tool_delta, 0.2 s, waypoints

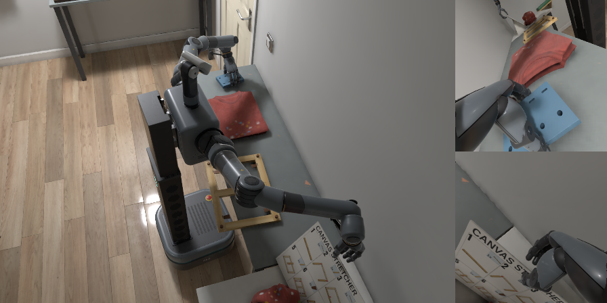R 437 1297 518, -33 92 -23, 85 39 34, 24, tips 17 26 123, 25 67 125, 6 68 124, -14 67 121. L 36 1544 1757, 1 100 0, -47 1 88, 95, tips 17 12 122, 28 -100 125, 6 -100 125, -17 -100 121. Base. Camera 1575, 1 79 61, 100 -2 0

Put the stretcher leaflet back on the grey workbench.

R497496524499499499490t500506499i500496499m500498500r500498500 L500500508500500499485t502454502i499524502m500514500r498506501 B500500500
